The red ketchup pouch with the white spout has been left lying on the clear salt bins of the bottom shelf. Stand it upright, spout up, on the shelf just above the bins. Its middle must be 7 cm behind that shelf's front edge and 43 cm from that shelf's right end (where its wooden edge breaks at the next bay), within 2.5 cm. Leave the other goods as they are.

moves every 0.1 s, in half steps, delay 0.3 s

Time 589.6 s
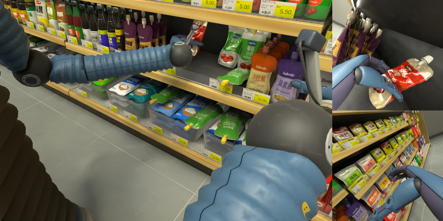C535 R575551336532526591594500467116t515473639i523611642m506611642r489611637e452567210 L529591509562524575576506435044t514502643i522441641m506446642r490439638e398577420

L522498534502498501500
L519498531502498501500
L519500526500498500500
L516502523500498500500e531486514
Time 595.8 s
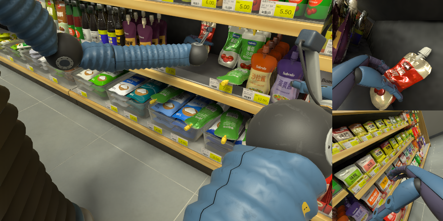C535 R575551336532526591594500467116t515473639i523611642m506611642r489611637e452567210 L543598530560524577577508437043t514502643i522442641m506446642r490438638e420568428

Lt500502501i499494502m499497500r501495500
L500496500t500502501i499495501m499497500r500495500
Lt500502500i500496500m499497499r500495500
Lt499502500i500496500m500497499r500495500
Lt499502500i500496500m500497499r500495500
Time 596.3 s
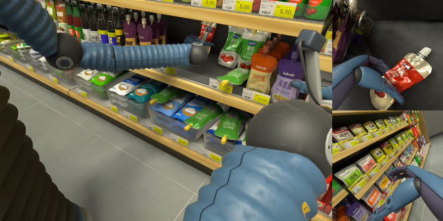C535 R575551336532526591594500467116t515473639i523611642m506611642r489611637e452567210 L543598530560524577577508437057t514509643i522434643m506440643r491432639e420568428

Lt499502500i500496500m500496499r500495500
Li500496500m500496500r500495500
Lt499502500i500495500m500495500r500495500
Li501495500m500495501r500495500
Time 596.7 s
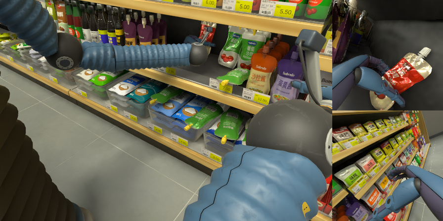C535 R575551336532526591594500467116t515473639i523611642m506611642r489611637e452567210 L544599530560524576577508437066t513513643i521429643m505435642r490425639e420568428

Lt500502500i501495500m500495501r499495500
Lt500503499i501495500m500495501r499495500
Lt500504499i500495500m500496500r500495500
Li500495500m500496500r500495499
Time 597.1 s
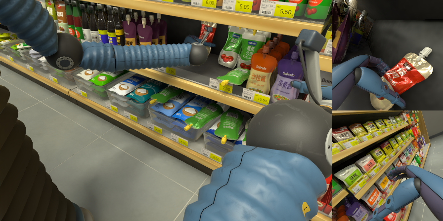C535 R575551336532526591594500467116t515473639i523611642m506611642r489611637e452567210 L544599530560524576577508437075t513515643i522423643m505429642r490419639e420568428

Lt499503499i500496500m500496500r500496499
Li500496499m500496500r500496499
Li500496499m500496499r500495499
Li500496500m500496500
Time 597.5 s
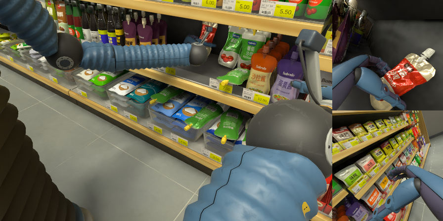C535 R575551336532526591594500467116t515473639i523611642m506611642r489611637e452567210 L544599530560524576577508437085t513520641i522416643m506423643r490412638e420568428

Li501498500m500495500r500498500
Lm500495500
Lm500495500
Lm500495500
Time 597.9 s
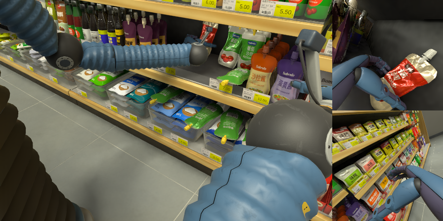C535 R575551336532526591594500467116t515473639i523611642m506611642r489611637e452567210 L544599530560524576577508437091t512521641i523411643m506418642r490407637e420567428

hold
hold
hold
L499494497497500503500
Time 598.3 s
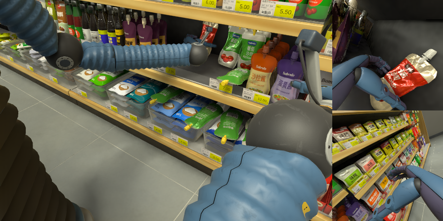C535 R575551336532526591594500467116t515473639i523611642m506611642r489611637e452567210 L544599530560524576577508437095t512521641i523411642m506411643r490407637e420567428

L501492498493498506500
L503488499491498509500
L503486499488496512500
L503488499486496511500e517492501
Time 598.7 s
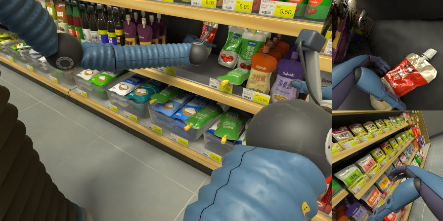C535 R575551336532526591594500467116t515473639i523611642m506611642r489611637e452567210 L544599530559527576578508437095t512521641i523411642m506411642r490407637e421568428

L505488498486498511500
L504488500487498514500
L504488500485496513500
L504488500485496513500
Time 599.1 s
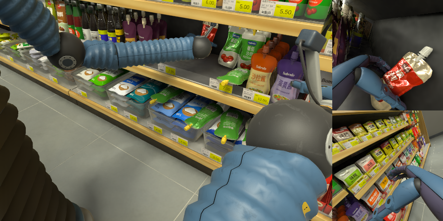C535 R575551336532526591594500467116t515473639i523611642m506611642r489611637e452567210 L544598530554539574578508438095t512521641i523411642m506411642r490407637e423567428

L504490500486496511500
L505490498488496512500
L505490498488496512500
L503490499489498510500
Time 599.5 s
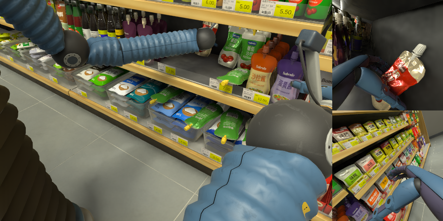C535 R575551336532526591594500467116t515473639i523611642m506611642r489611637e452567210 L545597530548552571579509439095t512521641i523411642m506411642r490407637e427565427

L502490501492498507500
L500494500496500505500
hold
hold
